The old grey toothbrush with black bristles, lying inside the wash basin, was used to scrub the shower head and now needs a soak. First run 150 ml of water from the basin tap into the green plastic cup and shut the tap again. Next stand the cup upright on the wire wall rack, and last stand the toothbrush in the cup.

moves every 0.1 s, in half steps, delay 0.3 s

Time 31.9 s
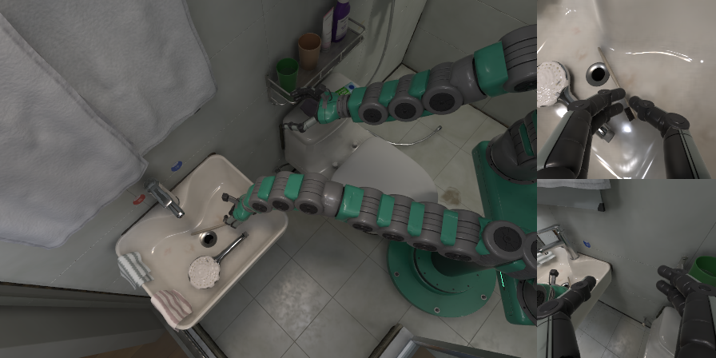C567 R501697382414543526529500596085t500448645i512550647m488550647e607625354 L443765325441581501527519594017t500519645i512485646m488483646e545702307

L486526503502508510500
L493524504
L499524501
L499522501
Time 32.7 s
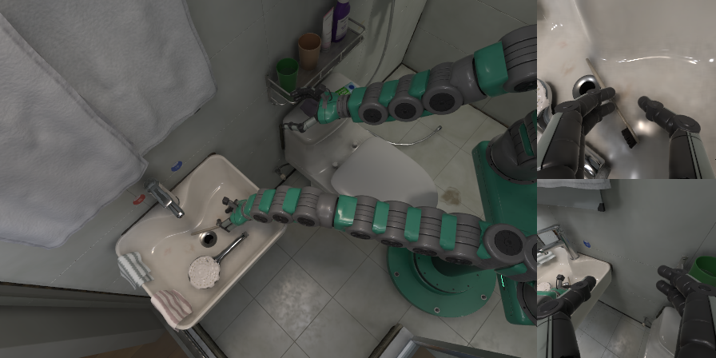C567 R501697382414543526529500596085t500448645i512550647m488550647e607625354 L438774326434574508534520592030t500524645i512477647m488477647e544707304

L495498517
L496502516
L495500514
L497494506
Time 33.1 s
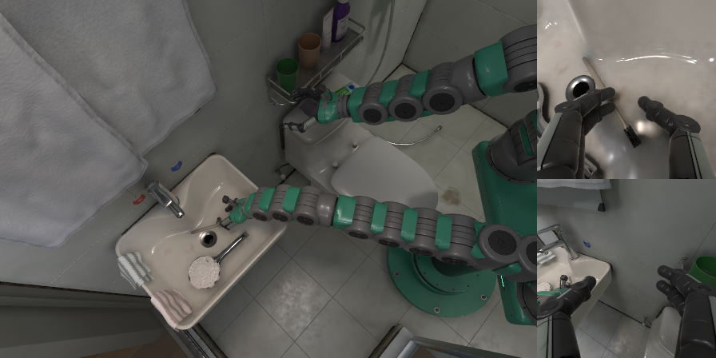C567 R501697382414543526529500596085t500448645i512550647m488550647e607625354 L438775329434575508534520592030t500524645i512477647m488477647e544712306

L499480499
L500482497
L500490497
hold
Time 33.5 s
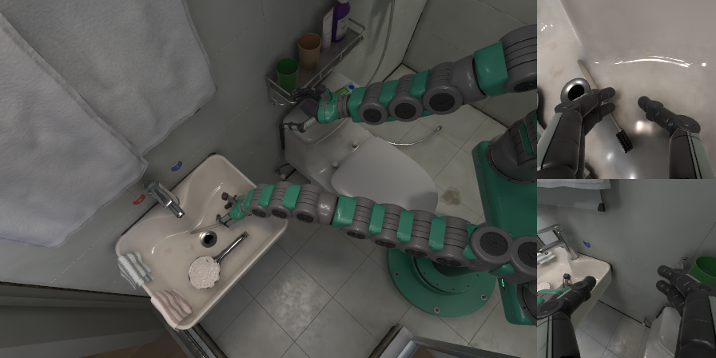C567 R501697382414543526529500596085t500448645i512550647m488550647e607625354 L437774331434574508534520592030t500524645i512477647m488477647e544715307

hold
L501502499
hold
L504502499500500497500
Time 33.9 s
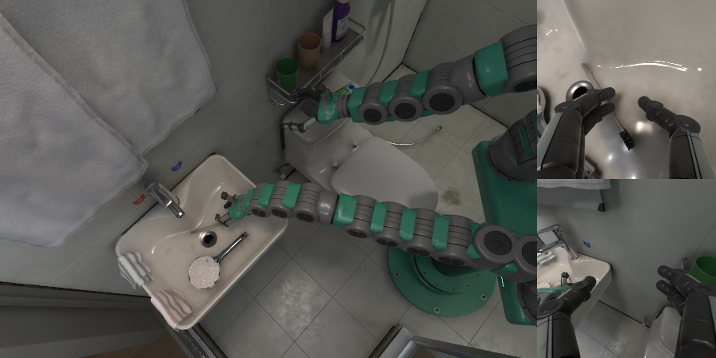C567 R501697382414543526529500596085t500448645i512550647m488550647e607625354 L437773330433574509534520592030t500524645i512477647m488477647e544713307

L513502496497496494500
L524502493493494490500
L537500491491492486500
L538500489490490485500
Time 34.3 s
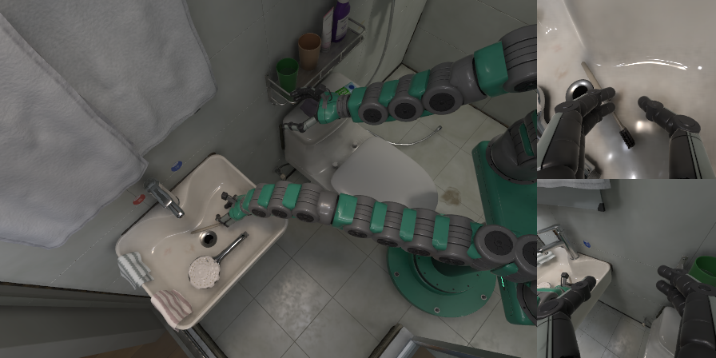C567 R501697382414543526529500596085t500448645i512550647m488550647e607625354 L438773330435575507533520592030t500524645i512477647m488477647e544712307

L530502492491492486500
L520510494494494489500
L508512497
L503514497
